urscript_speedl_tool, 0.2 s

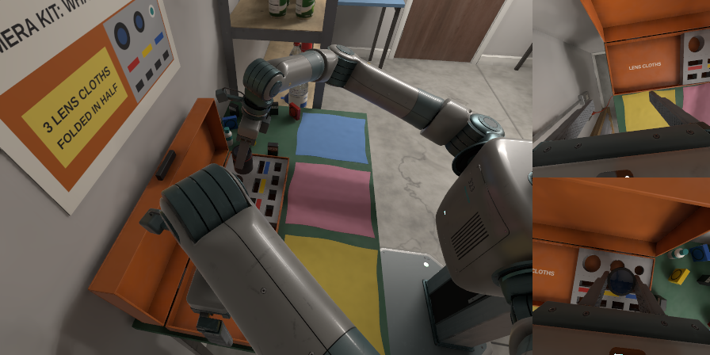R -82 573 568, -27 96 5, 16 0 99, 56. L -63 484 152, 0 100 0, 16 0 99, 128. Base. Camera 1503, -1 76 65, 100 2 0

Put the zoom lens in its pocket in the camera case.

speedl(in_tool([0.042, -0.171, 0.021, 0.00, 0.00, 0.00]), a=5) # right
rq_move(151) # right
speedl(in_tool([0.000, 0.000, 0.000, 0.00, 0.00, 0.00]), a=5) # left
rq_move(0) # left
set_base([0.000, 0.000, 0.00])
